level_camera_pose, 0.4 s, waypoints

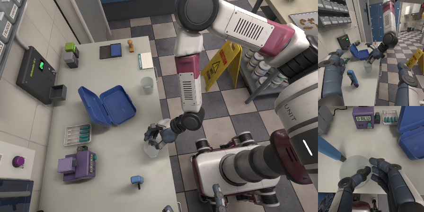R -49 696 179, -66 73 -15, -22 0 98, 0, tips 0 -9 144, 23 4 146, 0 7 147, -23 4 146. L 80 498 -35, -38 16 91, 92 20 35, 126, tips 0 76 145, 23 -74 147, 0 -74 147, -23 -74 147. Camera 818, -2 90 44, 100 2 0
R488674295434573485478500598000t500500500i500500500m500500500r500500500 L520625241462516591592520535126t500500500i500500500m500500500r500500500

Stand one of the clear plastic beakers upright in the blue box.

R466671324432573495493500600000t500507497i500498499m500493497r500497499
